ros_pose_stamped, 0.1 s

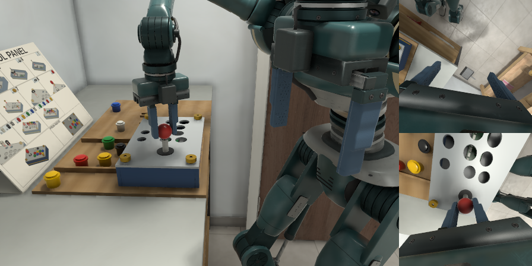R 422 -78 120, 0 0 -100, -99 -15 0, 33. L 335 289 256, 0 0 -100, 0 100 0, 110. Base. Camera 546 537 401, -29 -86 -42, -95 32 -1
right_pose: {position: {x: 0.4221, y: -0.0780, z: 0.1197}, orientation: {x: 0.760, y: -0.650, z: -0.002, w: 0.002}}
right_gripper: {position: 0.0328}
left_pose: {position: {x: 0.3348, y: 0.2893, z: 0.2557}, orientation: {x: 0.000, y: -1.000, z: 0.000, w: 0.000}}
left_gripper: {position: 0.1100}
base: {forward: 0.0000, left: 0.0000, turn_left: 0.000}

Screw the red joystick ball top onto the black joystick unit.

right_pose: {position: {x: 0.4220, y: -0.0773, z: 0.1197}, orientation: {x: 0.748, y: -0.664, z: -0.002, w: 0.002}}
right_gripper: {position: 0.0478}
left_pose: {position: {x: 0.3349, y: 0.2895, z: 0.2557}, orientation: {x: 0.000, y: -1.000, z: 0.000, w: 0.000}}
